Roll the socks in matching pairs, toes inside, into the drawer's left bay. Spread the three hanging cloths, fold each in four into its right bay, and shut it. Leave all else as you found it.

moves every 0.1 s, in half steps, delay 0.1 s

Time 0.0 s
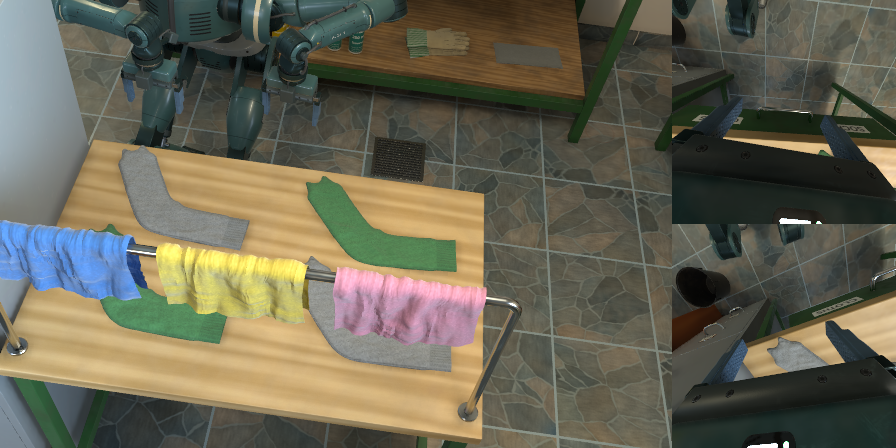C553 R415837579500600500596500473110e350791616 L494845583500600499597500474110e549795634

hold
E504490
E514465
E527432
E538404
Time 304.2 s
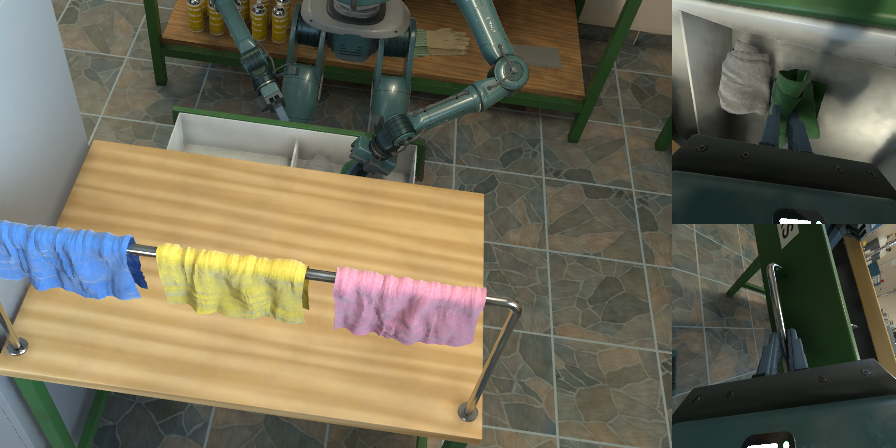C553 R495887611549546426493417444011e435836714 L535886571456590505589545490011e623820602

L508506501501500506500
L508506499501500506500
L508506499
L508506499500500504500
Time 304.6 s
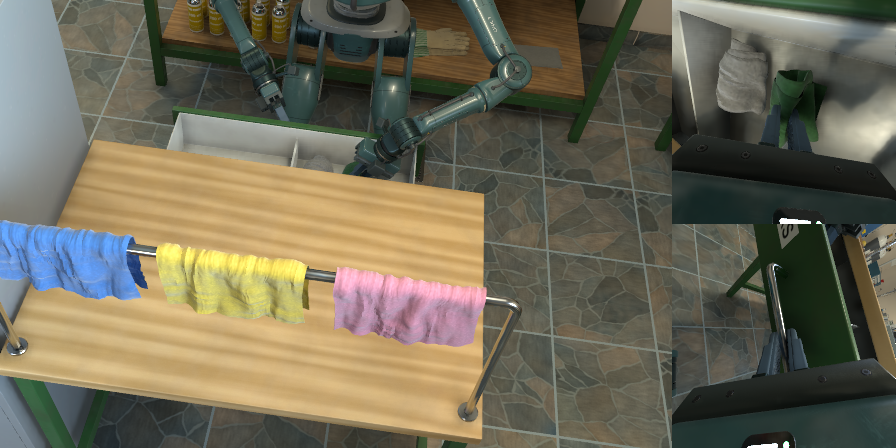C553 R495887611549546426493417444011e435836714 L537887571452588506587548490011e626821604

L508506499500500504500
L508508499
L506506499500500502500
hold
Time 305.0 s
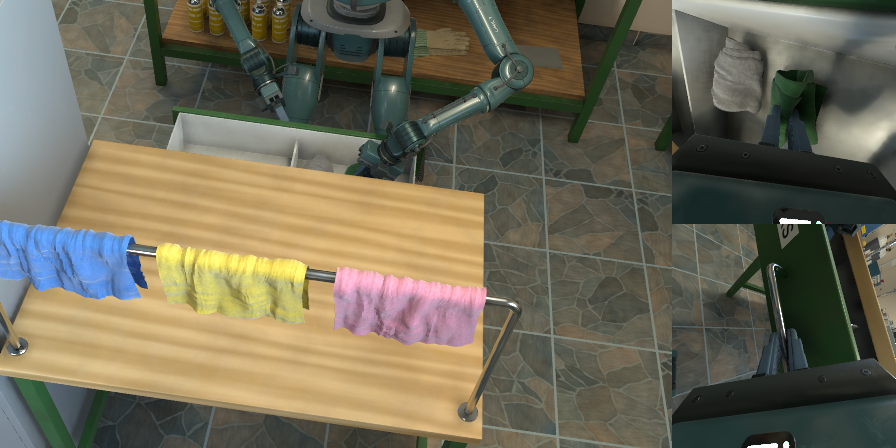C553 R495887611549546426493417444011e435836714 L538889571451587506586550490011e627821605

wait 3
L498500500
L494500501
L488500501
L484500502
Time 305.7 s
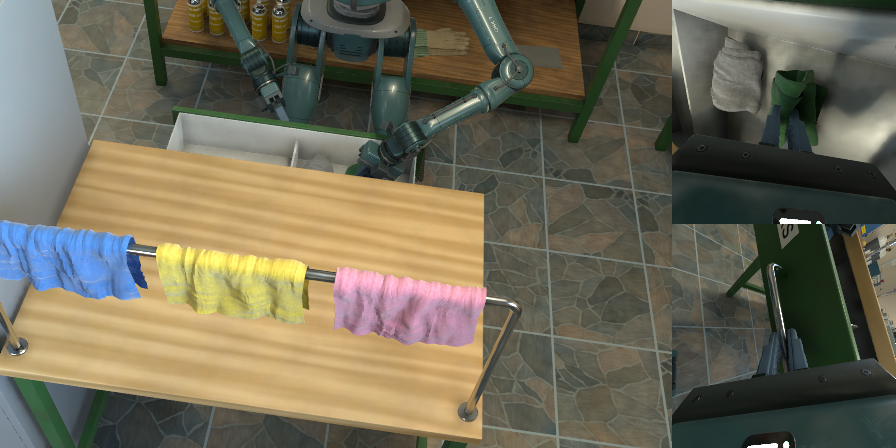C553 R495887611549546426493417444011e435836714 L538889571450587506586550490011e627821605

L480500502
L480498502
L480498502
L482498502
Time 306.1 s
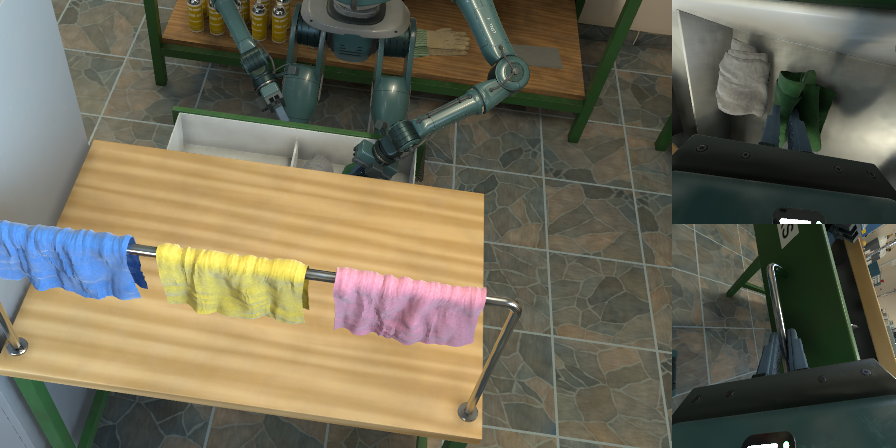C553 R495887611549546426493417444011e435836714 L534889571451587506586550490011e624822604

L486500502
L492500501
hold
hold
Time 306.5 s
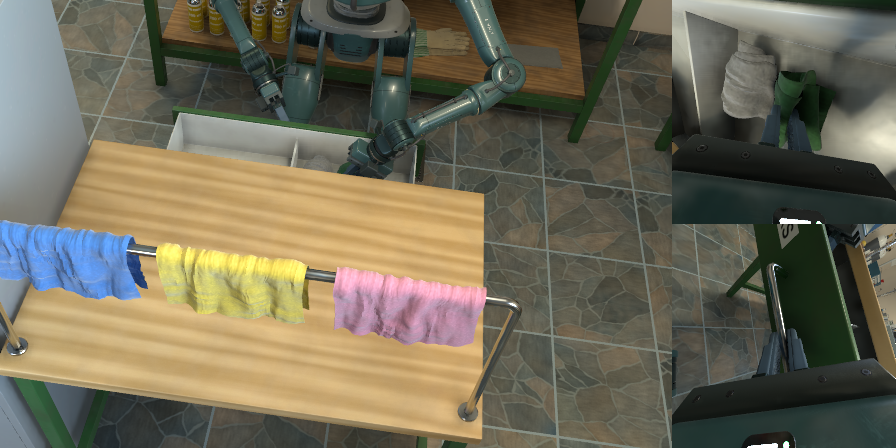C553 R495887611549546426493417444011e435836714 L532889571451587506586550490011e622823603

hold
L498500500
L498500500500500500506
hold
L498500500500500498510
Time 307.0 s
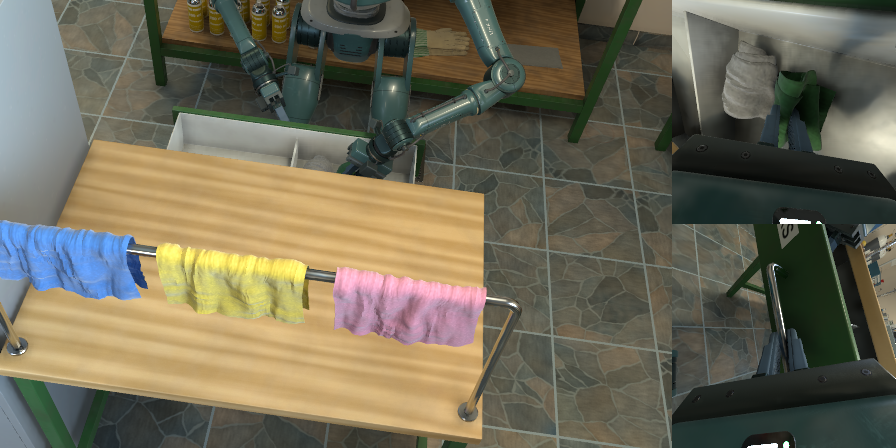C553 R495887611549546426493417444011e435836714 L531889571451587506586550490012e622823603

L498498500500498496500
L500498500500500496497
L502496502500500498500
L502498500500500498504
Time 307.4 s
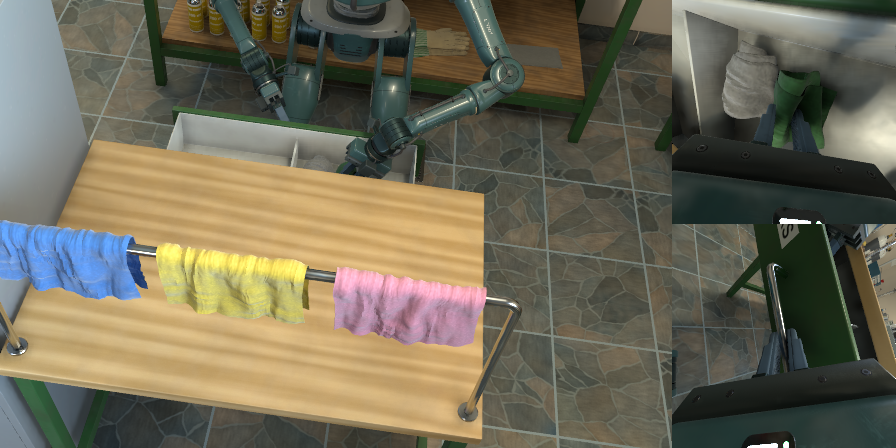C553 R495887611549546426493417444011e435836714 L531888571453588506587548490020e621822602

L500496500498500496500
L502496500497500494504
L508496499499500494500
L516498498499500492500
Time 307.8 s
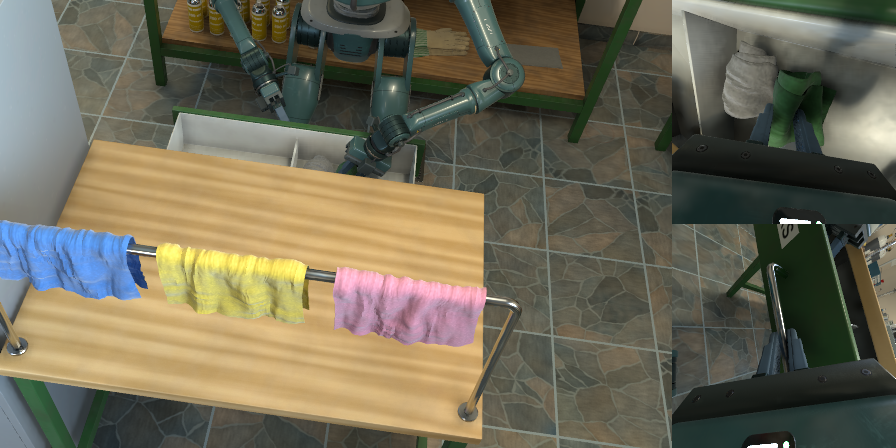C553 R495887611549546426493417444011e435836714 L531887571455589504589545490028e621822602

L522496497499500492500
L526494497499500490503
L522492497499500490500
L518490498499500490500
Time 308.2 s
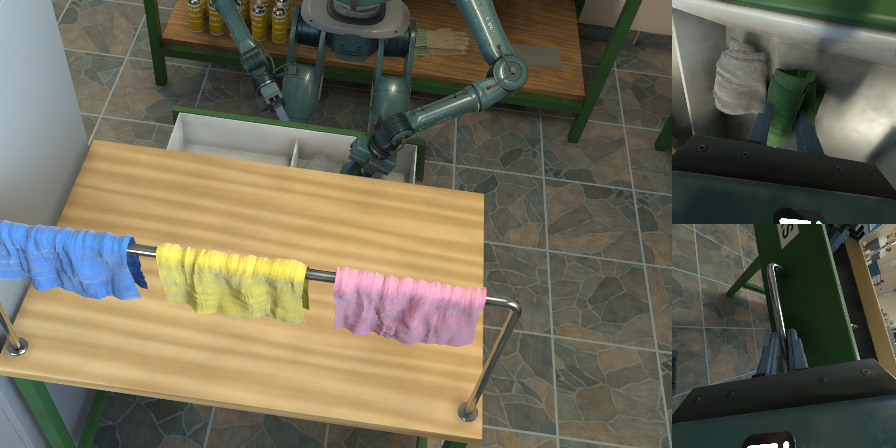C553 R495887611549546426493417444011e435836714 L536886571461592504591539490031e623820601

L512484499499500488500
L506476499498500486503
L500466500498500484500
L500460500498500482500e483470476
